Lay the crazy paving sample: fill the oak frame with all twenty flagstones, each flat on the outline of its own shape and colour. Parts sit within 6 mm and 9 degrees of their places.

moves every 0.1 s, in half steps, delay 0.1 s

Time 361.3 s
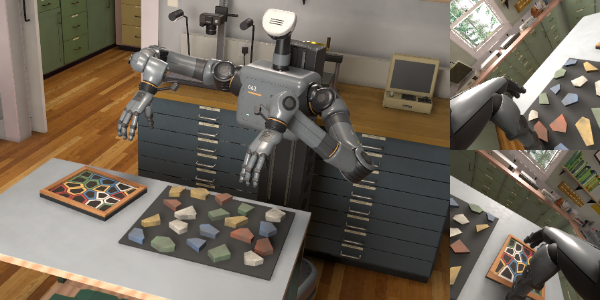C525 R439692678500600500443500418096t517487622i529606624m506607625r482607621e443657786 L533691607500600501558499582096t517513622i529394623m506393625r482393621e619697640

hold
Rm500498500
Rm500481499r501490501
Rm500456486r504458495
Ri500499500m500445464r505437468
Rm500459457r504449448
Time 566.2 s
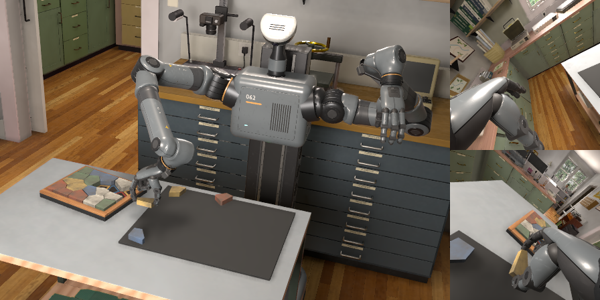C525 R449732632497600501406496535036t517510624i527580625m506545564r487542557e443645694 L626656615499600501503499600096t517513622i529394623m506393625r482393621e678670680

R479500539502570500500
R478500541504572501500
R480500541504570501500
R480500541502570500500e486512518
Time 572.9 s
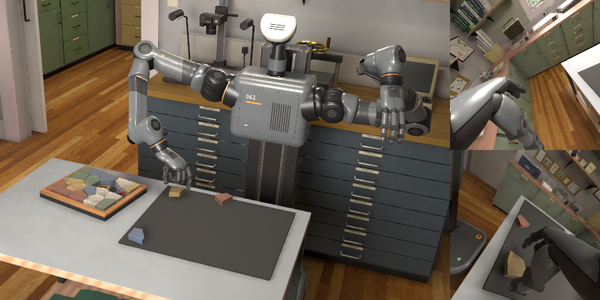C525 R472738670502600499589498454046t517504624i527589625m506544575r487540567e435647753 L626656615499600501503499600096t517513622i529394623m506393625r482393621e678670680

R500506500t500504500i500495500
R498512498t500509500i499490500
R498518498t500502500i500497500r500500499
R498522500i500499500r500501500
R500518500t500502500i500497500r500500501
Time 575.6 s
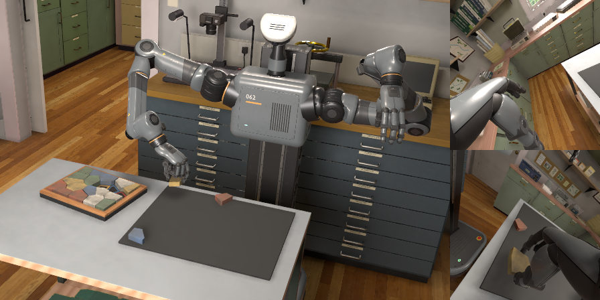C525 R471732670503600499590497457024t516517624i526571625m506544567r487541559e436646754 L626656615499600501503499600096t517513622i529394623m506393625r482393621e678670680

R465494500501452496500
R456498498501442494500m500500497r500501499
R451502499503434493500e484512434
R449502499503430493500t502509499m500501498r500501499
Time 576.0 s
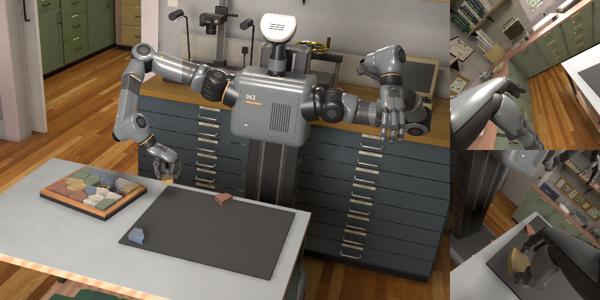C525 R463731670507600501600493494024t516517624i526571625m506544564r487542557e433648747 L626656615499600501503499600096t517513622i529394623m506393625r482393621e678670680

R449500499503430494500
R449500499505432497500
R449500499507430497500
R451500499507430497500
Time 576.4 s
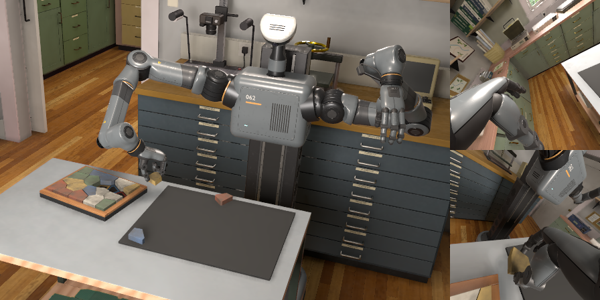C525 R452731670509599507589489544025t517517624i526571625m506545563r486542556e430650732 L626656615499600501503499600096t517513622i529394623m506393625r482393621e678670680

R451500499506430499500
R449500499506428499500
R449500501508428500500e510498447
R451502501508428501500
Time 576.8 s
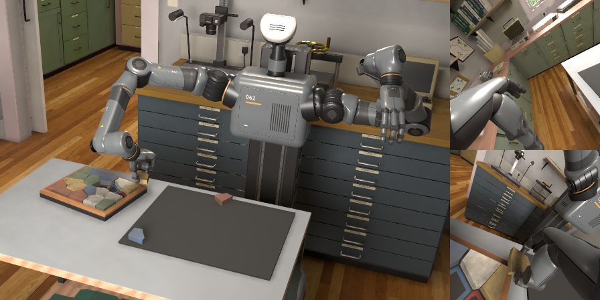C525 R443731670506599514560485579025t517517624i526571625m506545563r486542556e431653719 L626656615499600501503499600096t517513622i529394623m506393625r482393621e678670680

R451502499507430503500
R451500501507428503500
R451500501506428503500
R451500501505430505500
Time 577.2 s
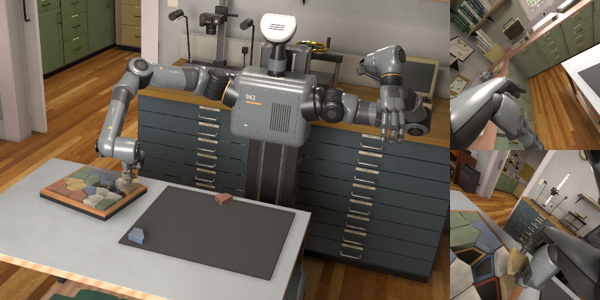C525 R430731670495598521505479598025t517517624i526571625m506545563r486542556e433652712 L626656615499600501503499600096t517513622i529394623m506393625r482393621e678670680

R451500501505430507500
R453500501505428507500e501476516
R453500503505430505500e499476526
R455500504503434505500e497480536
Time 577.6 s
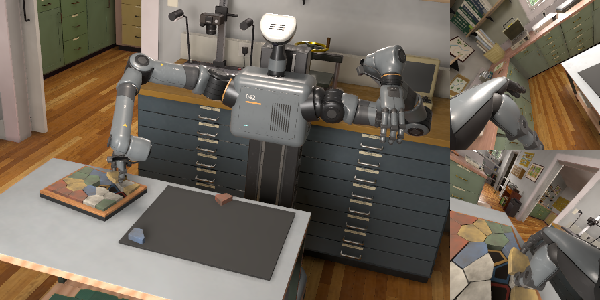C525 R419731671481596519456475586025t517517624i526571625m506545563r486542556e433648714 L626656615499600501503499600096t517513622i529394623m506393625r482393621e678670680

R461502503501442506500
R467504502501450506500
R477506502501464504500
R488508500500478502500
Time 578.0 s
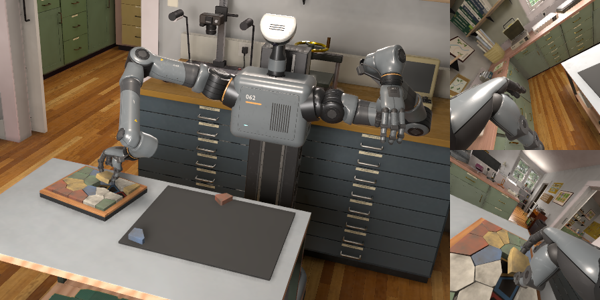C525 R411731671472595511427471562025t517517624i526571625m506545563r486542556e433645722 L626656615499600501503499600096t517513622i529394623m506393625r482393621e678670680

R494510499
R498510502500496502500
hold
R500502500500500500500
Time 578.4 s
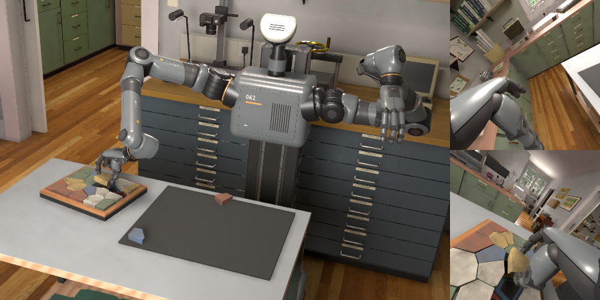C525 R410733671470595509423470556025t517517624i526571625m506545563r486542556e432645724 L626656615499600501503499600096t517513622i529394623m506393625r482393621e678670680

hold
hold
R500502502498502500500
R498504502498504498500
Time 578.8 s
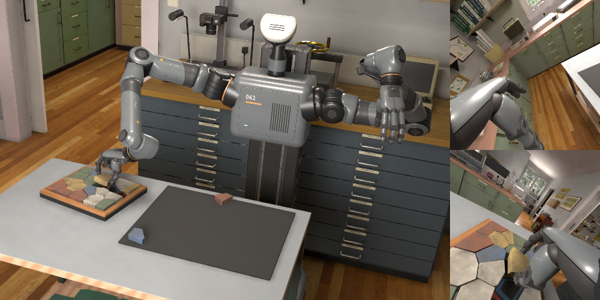C525 R410734671470595509423471556025t517517624i526571625m506545563r486542556e432645723 L626656615499600501503499600096t517513622i529394623m506393625r482393621e678670680

R498504502
R500506502
R500508502
R500510500
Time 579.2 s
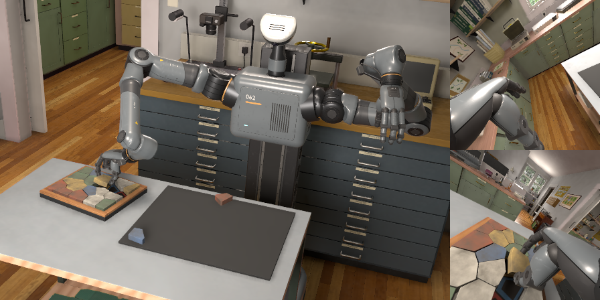C525 R409735671472595509423472558025t517517624i526571625m506545563r486542556e432645723 L626656615499600501503499600096t517513622i529394623m506393625r482393621e678670680

R500510500
R498510500
R496508499
R496508501
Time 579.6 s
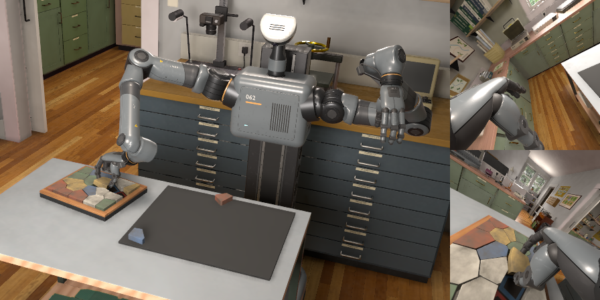C525 R409737671471595509424472558025t517517624i526571625m506545563r486542556e432646722 L626656615499600501503499600096t517513622i529394623m506393625r482393621e678670680

R496508501
R496508501500498500500
R496506499
R498504500
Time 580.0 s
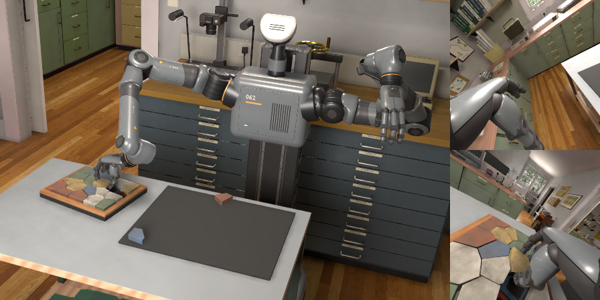C525 R408739671472595509423472557025t517517624i526571625m506545563r486542556e432647721 L626656615499600501503499600096t517513622i529394623m506393625r482393621e678670680

hold
hold
Rt502506499i499494499
R500498500t501502500i500498500
Rt500499500i500501500
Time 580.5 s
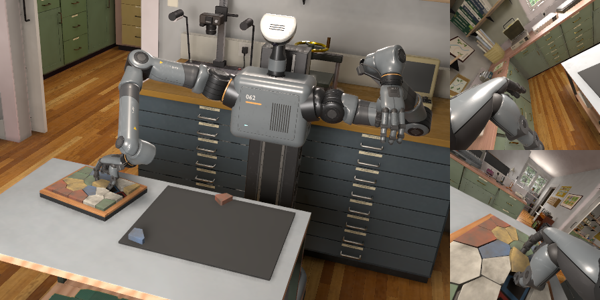C525 R408740671471595509423472557025t517517623i526571625m506545563r486542556e432647721 L626656615499600501503499600096t517513622i529394623m506393625r482393621e678670680

Ri500501500
R500496500t500498500i500502500
R500492500t500497500i500502500
R500484500t500494500i501508500m500499505r500499504
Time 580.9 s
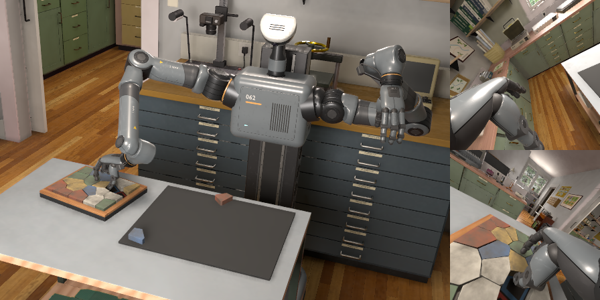C525 R408739671471595509423472557027t517515624i526573625m506545563r486542556e432647722 L626656615499600501503499600096t517513622i529394623m506393625r482393621e678670680

R500476500t500496500m500500506r500499505
R502474502t500498500m500500506r500500506
R502474500m500500506r500499506
R500482500m500500505r500499505
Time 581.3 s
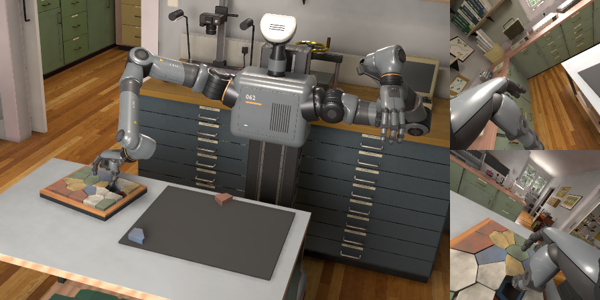C525 R408735671471595508423472557035t517511624i527580625m506544569r487542561e432645724 L626656615499600501503499600096t517513622i529394623m506393625r482393621e678670680

R498490500m500500504
Rr500500502
hold
Rm500500501
hold
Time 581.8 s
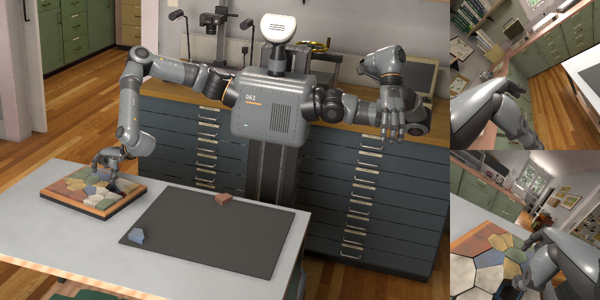C525 R408732671471595509423472557035t517511624i527581625m506544575r487541567e432645725 L626656615499600501503499600096t517513622i529394623m506393625r482393621e678670680

Rt500503500i500497500
Rt500505500i499495500
hold
Rt500504500i500495500
Rt500504500i500495500
Ri500495500
